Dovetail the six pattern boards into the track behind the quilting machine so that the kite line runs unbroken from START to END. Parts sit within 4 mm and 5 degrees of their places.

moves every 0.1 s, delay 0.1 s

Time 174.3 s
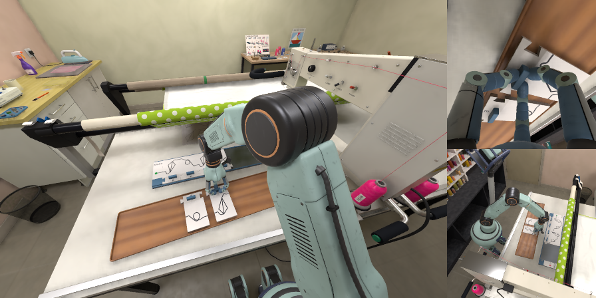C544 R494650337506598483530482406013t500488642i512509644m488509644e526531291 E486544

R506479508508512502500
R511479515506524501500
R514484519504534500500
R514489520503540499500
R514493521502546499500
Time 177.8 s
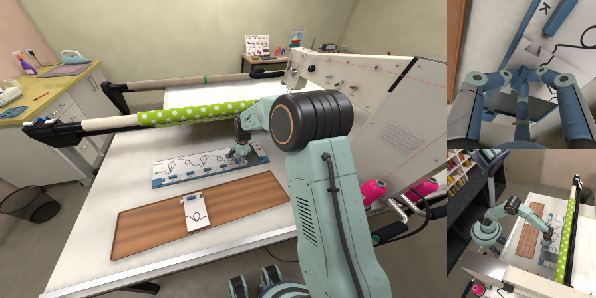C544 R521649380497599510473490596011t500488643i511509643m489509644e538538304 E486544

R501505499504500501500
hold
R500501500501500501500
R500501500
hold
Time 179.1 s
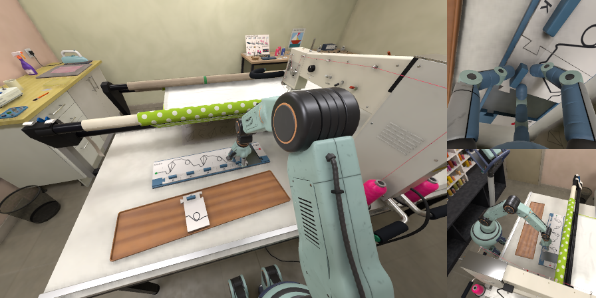C544 R521650380496599514473486595030t500479645i521512646m479512646e539537303 E486544

R500495500t500492502i499500500m501500500
R500490500t500499500i499499500
R499485499500499499500t500504499
R496481496500495499500t500505499
R492481492499489498500t500504499
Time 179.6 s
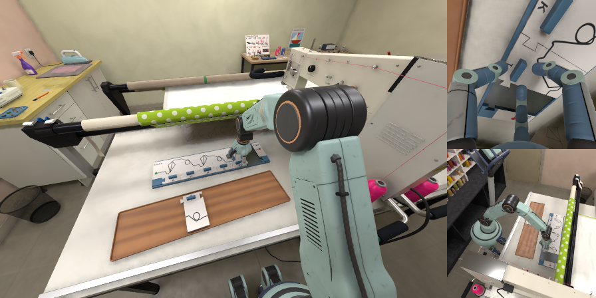C544 R521644379496599513471486595037t500472647i522513647m478513647e539534300 E486544

R487486487498480497500
R482491483497470496500
R479496478496462495500
R476498476496457495500
R475500475495455496500
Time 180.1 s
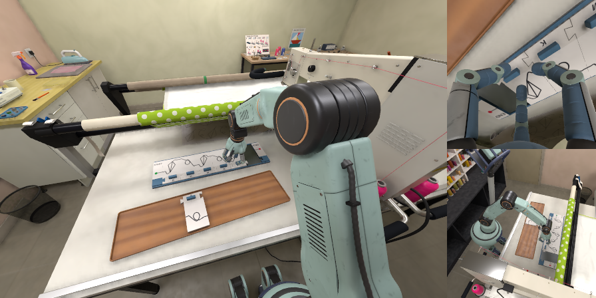C544 R512639370498600507427494568035t500474647i522513647m478513647e536530295 E486544

R474500474495452497500
R473500473494451498500
R473500472494451499500
R474500473494452500500
R474500474493452501500
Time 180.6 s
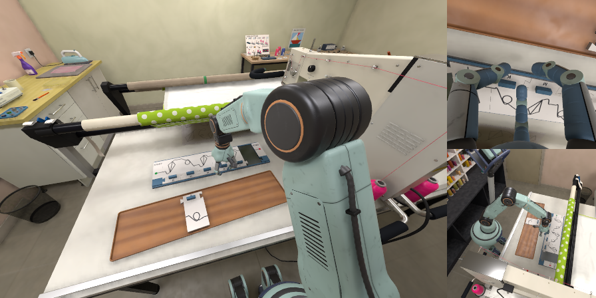C544 R498639355501600497401501484035t500474647i522513647m478513647e530529291 E486544

R473500474492451502500
R473500474492451503500
R474500473493452504500
R474501473492452505500
R474501474492454506500
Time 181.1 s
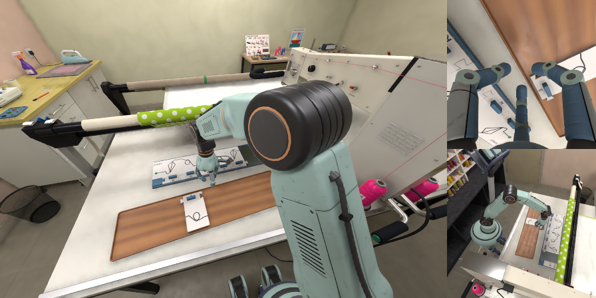C544 R484638340505599487453491412035t500474647i522513647m478513647e523530289 E486544

R475501476492457506500
R478502479493463506500
R478504482494469506500
R480508486495479504500
R483511490497488503500
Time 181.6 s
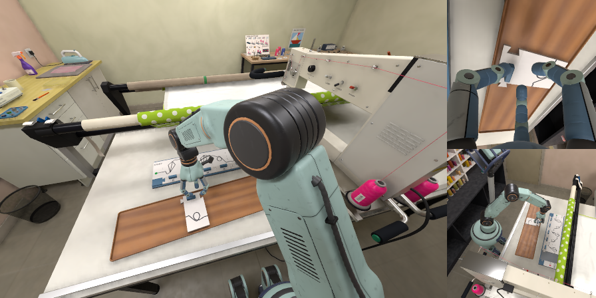C544 R471640328507597479523477405035t500474647i522513647m478513647e516533289 E486544

R489508495499495502500
hold
R500499500500500500500
hold
R500501501
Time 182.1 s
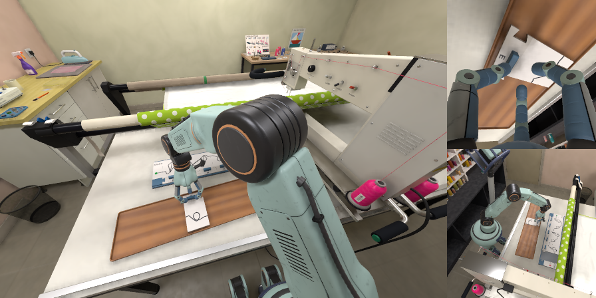C544 R467642326507597477530476408035t500474647i522513647m478513647e514535289 E486544

R500507502
R500512503
R500515502
R499515502
R499514503
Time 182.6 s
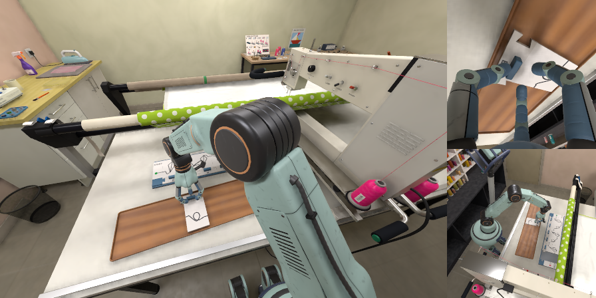C544 R467648327508597477530476408035t500474647i522513647m478513647e512538291 E486544

R499511504
R500508503
Rt500495503
Rt500493504
Rt500491505
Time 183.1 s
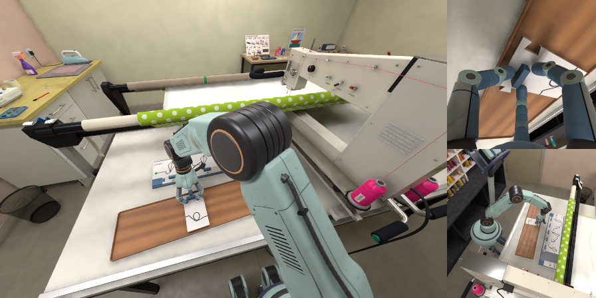C544 R466650329507597478530477407031t500481644i522513647m478513647e511539293 E486544

Rt500498504i494497500m506496500
Rt500506503i489494500m511493500
Rt500508502i489494500m511493500
Rt500500499i493496496m508495496
Rt500508493i480488485m520487485
Rt500518486i468481473m532481473
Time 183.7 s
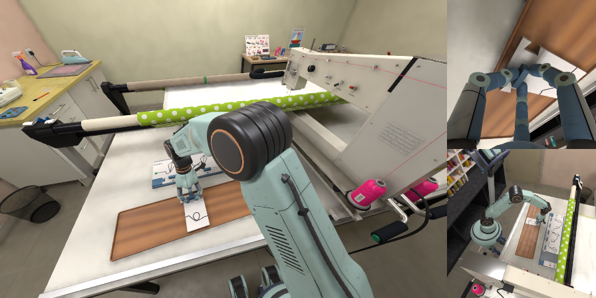C544 R466650328507597478530477407019t500487645i517511648m483510648e511539293 E486544

Rt500521486i468481473m532481472
Rt500521488i469481475m531481474
Rt500520488
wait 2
R500497499502500501500
R500493499505500502500
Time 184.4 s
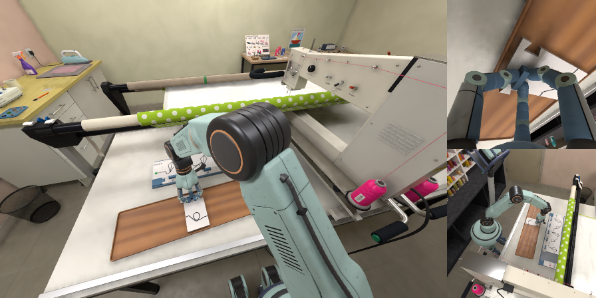C544 R467651328507597478530477407012t500488642i512510644m488510644e512539292 E486544

R500487500508500502500
R501483503510502503500
R511481509508509502500
R524481516505519501500
R533485523504531500500
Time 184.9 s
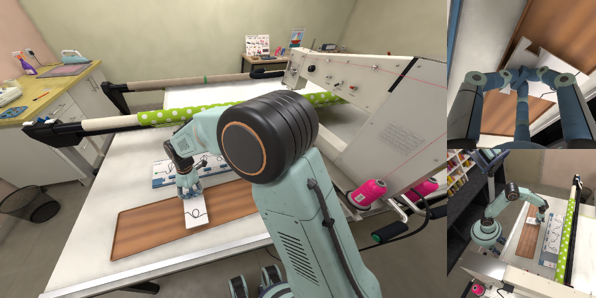C544 R468644330502600491525491404011t500488642i511509644m489509644e517531287 E486544

R538489527503540499500
R541492530502547499500
R542495530501550499500
R542497530501552499500t500521487i474481477m528481476
R540498529501551499500
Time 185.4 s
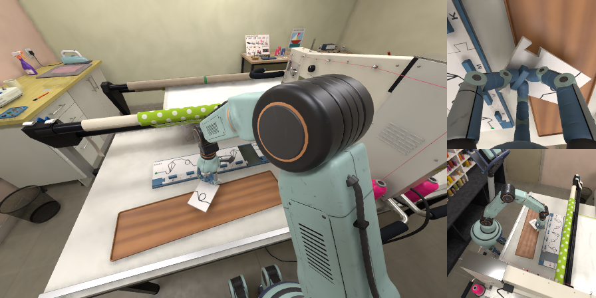C544 R491639347497600497443496418011t500488642i510509643m489509644e530527288 E486544

R540499529500552499500
R540500529500552499500
R540500529500552499500
R539500528500551499500
R539500528500552499500
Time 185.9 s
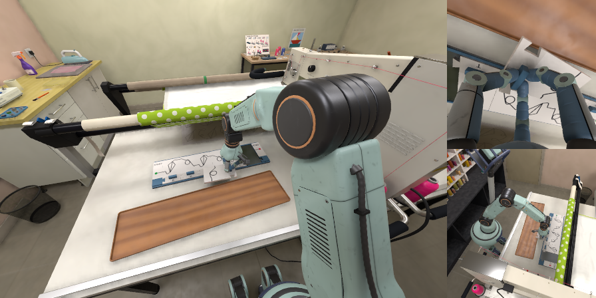C544 R513638363496600500400496503010t500488643i510509643m489509644e538530295 E486544

R539501529501552499500
R539502529501550499500
R538504528501548499500
R535506525501542499500
R532508523501535500500
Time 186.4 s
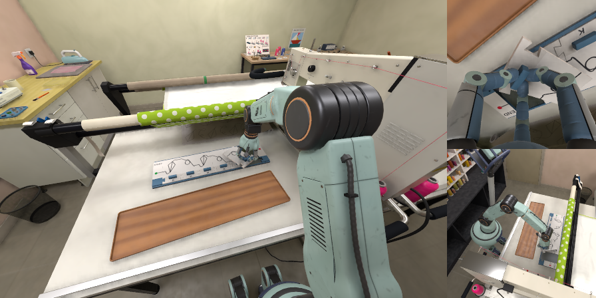C544 R534640379498600502443497582010t500488643i510509643m489509644e545536303 E486544

R525511518501524500500
R518513512500515500500
R510509506500507500500
R503503502
R500499500501500499500
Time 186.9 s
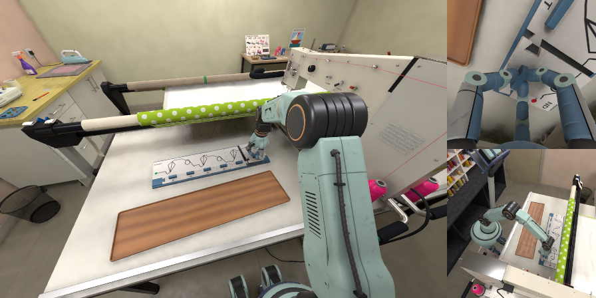C544 R544645386499600503473497596010t500487643i510509643m489508644e548541308 E486544

R499499500
Rt500522486i474480477m527481476
hold
hold
R497503498503499501500
